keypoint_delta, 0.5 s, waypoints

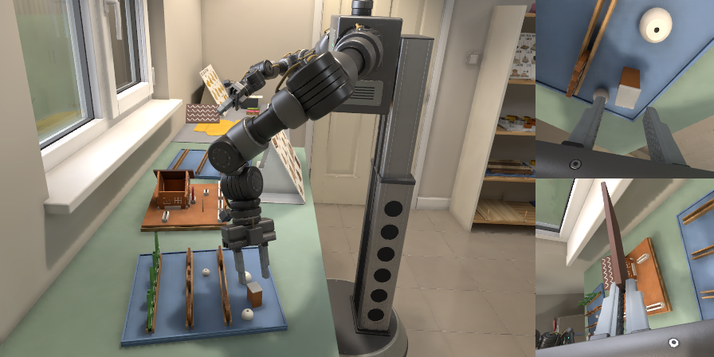R -171 374 1582, -61 48 -63, -6 76 64, 5. L -13 552 769, 15 94 -31, 90 0 44, 45. Base. Camera 636, 1 38 92, 100 -3 0

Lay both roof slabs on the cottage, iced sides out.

R472535314500504504501496498 L500500500496501498504500502 B500500500
